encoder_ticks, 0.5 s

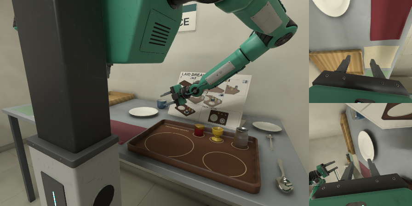R joints 79 25 -128 98 -121 -16 -81, 486 66 116, 3 91 -41, -2 -40 -91, 44. L joints 69 87 -86 137 -115 88 -54, 370 435 242, 6 25 -97, -96 26 0, 62. Torso joints 789. Base. Camera -328 -342 335, 84 49 -25, 50 -86 0
2943,2329,589,3165,672,1864,1122,44,2838,3042,1072,3602,743,3052,1437,62,789,0,0,2048

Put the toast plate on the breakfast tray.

2988,2283,536,3133,700,1792,1139,44,2839,3043,1074,3603,746,3054,1437,62,787,0,0,2048
